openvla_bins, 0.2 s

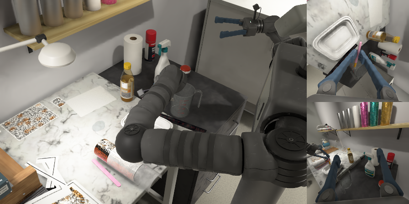R 312 -354 1428, -100 2 -1, -2 -69 72, 124. L -3 -15 1269, -28 26 93, -16 -96 22, 6. Camera 1047, 6 -76 -65

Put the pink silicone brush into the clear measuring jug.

128 128 128 128 128 128 255 136 115 129 124 134 155 1
